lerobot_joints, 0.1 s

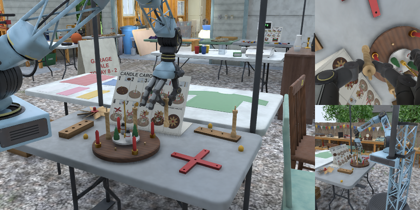R joints 49 50 59 102 -48 62 -140, 703 -99 200, -6 1 -100, -98 19 6, 9, tips 0 -17 174, 30 95 176, 0 16 176, -30 95 176. Torso joints 488. Base. Camera -179 -978 578, 65 69 -30, 72 -69 -1
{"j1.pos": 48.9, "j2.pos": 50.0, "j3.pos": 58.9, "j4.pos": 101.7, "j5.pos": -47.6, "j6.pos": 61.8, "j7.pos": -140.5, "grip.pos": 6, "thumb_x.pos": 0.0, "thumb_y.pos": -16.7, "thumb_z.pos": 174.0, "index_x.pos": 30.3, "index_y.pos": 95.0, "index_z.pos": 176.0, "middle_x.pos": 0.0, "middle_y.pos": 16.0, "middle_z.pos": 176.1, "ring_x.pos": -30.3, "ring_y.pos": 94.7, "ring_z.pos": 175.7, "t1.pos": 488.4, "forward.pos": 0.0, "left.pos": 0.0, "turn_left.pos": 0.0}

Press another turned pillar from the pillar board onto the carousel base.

{"j1.pos": 53.0, "j2.pos": 46.3, "j3.pos": 60.2, "j4.pos": 110.4, "j5.pos": -46.6, "j6.pos": 57.8, "j7.pos": -137.0, "grip.pos": 0, "thumb_x.pos": 0.0, "thumb_y.pos": 6.2, "thumb_z.pos": 163.1, "index_x.pos": 30.3, "index_y.pos": 94.6, "index_z.pos": 176.2, "middle_x.pos": 0.0, "middle_y.pos": -20.1, "middle_z.pos": 156.1, "ring_x.pos": -30.3, "ring_y.pos": 94.8, "ring_z.pos": 175.7, "t1.pos": 488.6, "forward.pos": 0.1, "left.pos": 0.0, "turn_left.pos": 0.0}
